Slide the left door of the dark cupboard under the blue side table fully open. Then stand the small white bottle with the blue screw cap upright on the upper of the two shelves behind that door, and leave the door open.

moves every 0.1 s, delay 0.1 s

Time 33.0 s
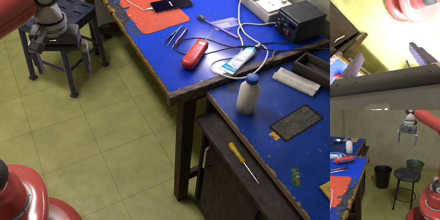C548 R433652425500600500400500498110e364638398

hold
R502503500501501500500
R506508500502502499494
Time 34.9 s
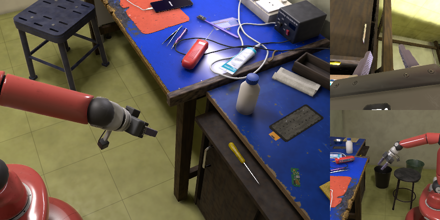C548 R488716424550576542425514565065e378639396

R534538499511512492500e537508493
R531534498510511493500e537510488
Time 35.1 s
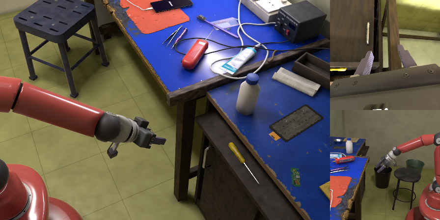C548 R495725424558569543432513572060e386641395

R529531497510510494495
R527530499509509494500
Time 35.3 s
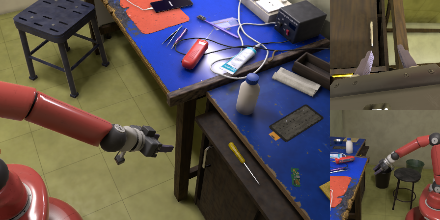C548 R500730423563565543436511576055e390642394

R526530499509510494500e537515498
R526530499509510494496e538517508
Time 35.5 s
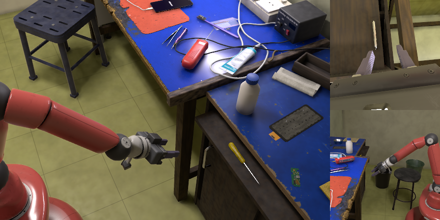C548 R506736423568560543442508581055e397645391

R528531498509510494500
R526528497508509494500
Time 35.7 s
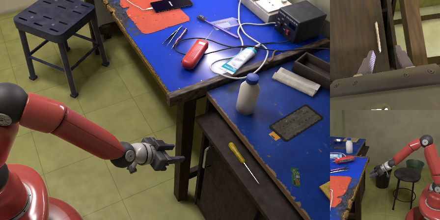C548 R513745423574553541450503586051e410650394

R519520498506507495500e526517513
R511510499504504497500e515511513
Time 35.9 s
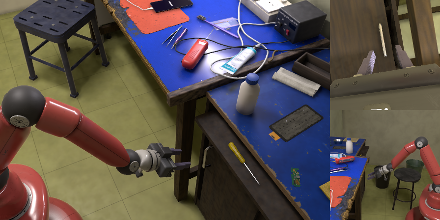C548 R517749422577549540454501589051e414653395

hold
hold
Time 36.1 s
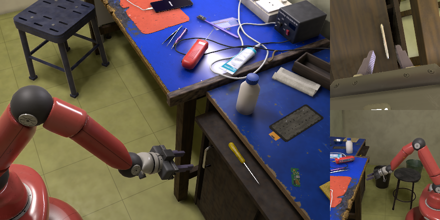C548 R519751422579547539456500590051e417655397

hold
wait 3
R499499501
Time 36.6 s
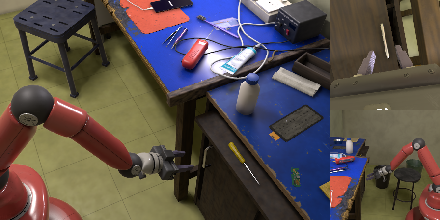C548 R519751422579547539456500590051e417655398

hold
R499499501
hold
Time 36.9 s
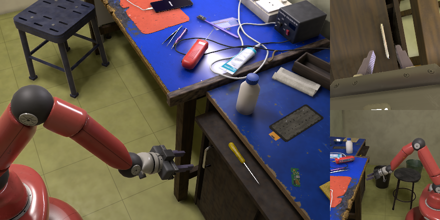C548 R518751422579547539456500590051e417655398

hold
R505501503500500500496e504504506
R512504506500500500488e510508512
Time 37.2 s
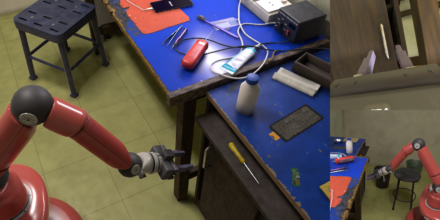C548 R519751422579547539456500590051e417655398

R522509511
R530511514500500500494
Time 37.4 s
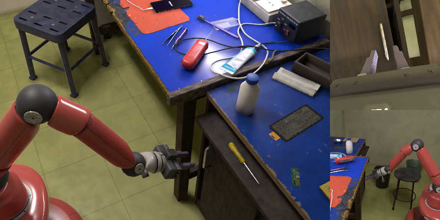C548 R524753425579547539456500590039e421658402

R531511515
R527508513
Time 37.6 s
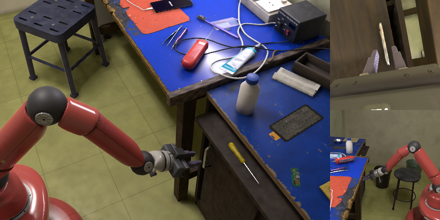C548 R529755427579547539456500590033e424661403

R520505511
R514503508e510511501
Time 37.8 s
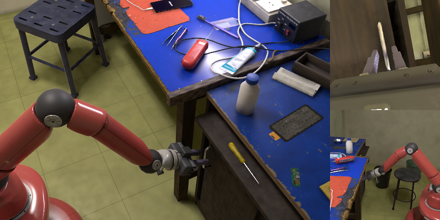C548 R535757430579547539456500590033e429666405

R507501504e506506499
R502500500500500499497e503503499
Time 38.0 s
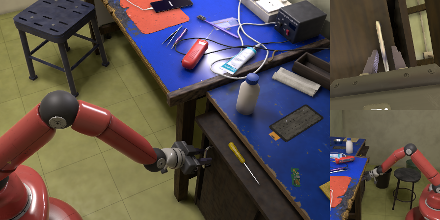C548 R537758431579547539456500590033e430667405

hold
R499499500500500500470
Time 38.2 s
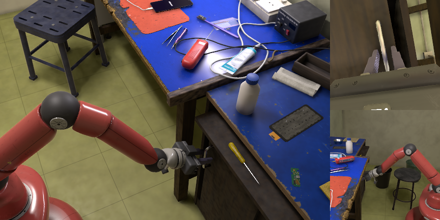C548 R537758431579547539456500590030e430667404

hold
hold
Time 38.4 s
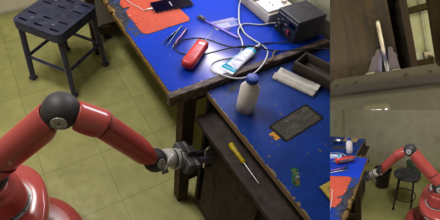C548 R537758431579547539456500590010e430667404

hold
R500499500
R502499496
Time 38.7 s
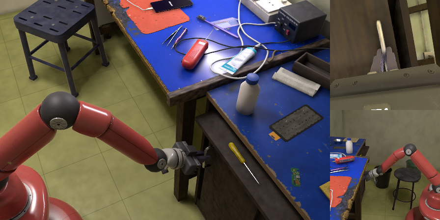C548 R537758431579547539456500590010e430667404

R505499489
R512499477
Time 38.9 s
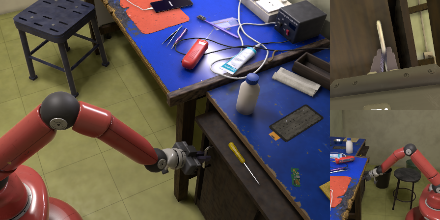C548 R538758431579547539455500590010e430667404

R517499466
R521499459e511511474
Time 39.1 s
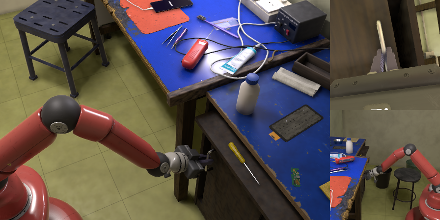C548 R540758425579547540455500589010e431668402

R522499456e511512472
R523499455e511514473
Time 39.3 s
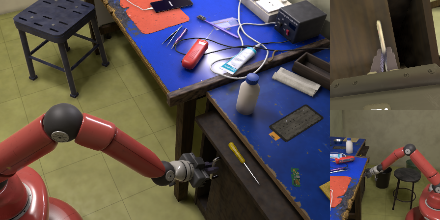C548 R545758415578547540455500589010e434671393

R522499456e511515476
R522499456e511517477
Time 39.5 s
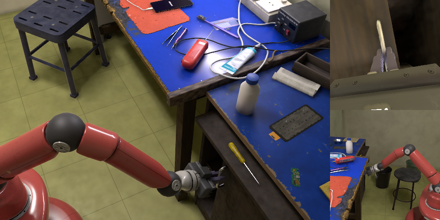C548 R550758406578547540455500589010e437674388

R522499458
R519499463
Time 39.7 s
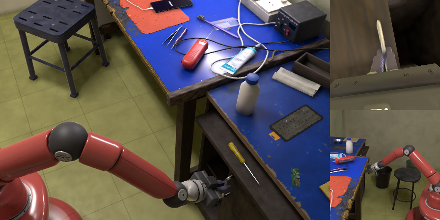C548 R554758397578547540455500589010e439678384

R515499471
R512499477
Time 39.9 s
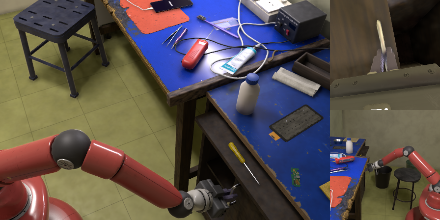C548 R557758391578547540455500589010e440680381

R510499482
R508499485
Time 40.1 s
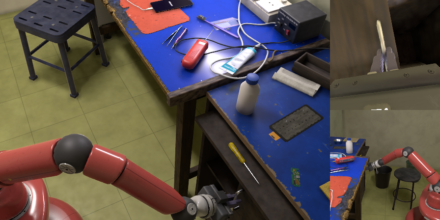C548 R559758387578547540455500589010e441682380

R507499488
R506499490
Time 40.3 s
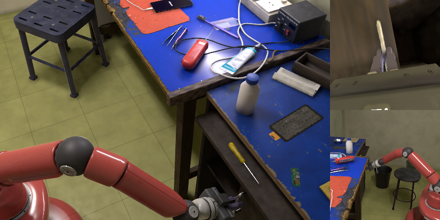C548 R559758386578547541454500589010e441683380

hold
R506499490
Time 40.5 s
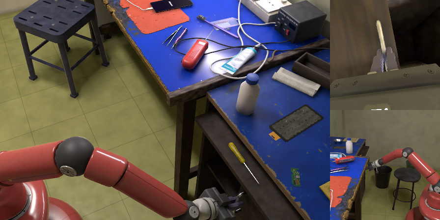C548 R559758386578547541454500589010e441683380

R506499489
R506499489500503499540
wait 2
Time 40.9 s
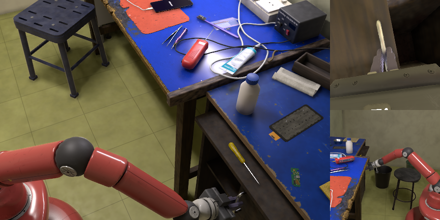C548 R559758386578547541454500589011e442684379

R502499497
hold
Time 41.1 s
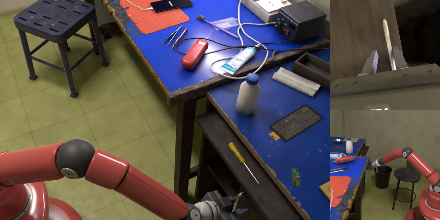C548 R561758383579547539456500590049e442685378

hold
R498498502
